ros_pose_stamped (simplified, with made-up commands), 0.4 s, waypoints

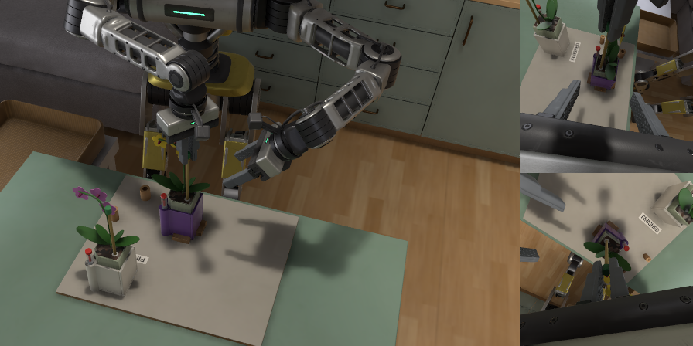R 492 67 248, -1 -2 -100, 66 -75 1, 11. L 493 166 228, -10 -70 -71, -99 15 0, 74. Base. Camera 1406 252 1120, -71 -3 -70, -11 99 7
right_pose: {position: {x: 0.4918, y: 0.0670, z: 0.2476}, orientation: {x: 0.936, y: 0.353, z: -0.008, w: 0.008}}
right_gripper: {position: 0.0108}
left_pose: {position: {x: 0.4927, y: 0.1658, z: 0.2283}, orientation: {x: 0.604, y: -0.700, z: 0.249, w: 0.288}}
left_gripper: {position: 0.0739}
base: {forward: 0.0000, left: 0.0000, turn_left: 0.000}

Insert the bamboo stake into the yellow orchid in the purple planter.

right_pose: {position: {x: 0.4918, y: 0.0671, z: 0.2468}, orientation: {x: 0.936, y: 0.353, z: -0.008, w: 0.007}}
right_gripper: {position: 0.0218}
left_pose: {position: {x: 0.4929, y: 0.1658, z: 0.2283}, orientation: {x: 0.603, y: -0.702, z: 0.247, w: 0.288}}
base: {forward: 0.0000, left: -0.0001, turn_left: 0.000}
